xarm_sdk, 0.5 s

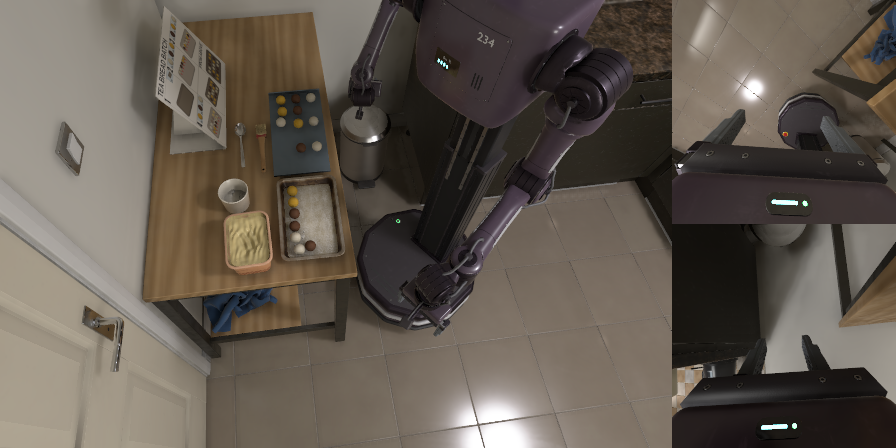R -112 -481 872, -68 -54 -49, 62 -78 0, 50. L 421 235 928, 0 1 -100, 0 -100 -1, 110. Base. Camera 816 340 2014, -34 -35 -87, -73 68 1
right.set_servo_cartesian([-112.2, -480.8, 871.7, -180.0, 60.7, 38.6])
right.set_gripper_position(389)
left.set_servo_cartesian([420.7, 234.8, 927.8, -179.4, 0.1, 0.1])
left.set_gripper_position(850)
base.move(0.0, 0.0, 0.0)

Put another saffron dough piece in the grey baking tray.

right.set_servo_cartesian([-110.2, -475.0, 875.1, -180.3, 61.0, 38.3])
left.set_servo_cartesian([423.2, 240.7, 925.3, -179.8, 0.2, 0.2])
base.move(34.1, 122.3, 0.0)
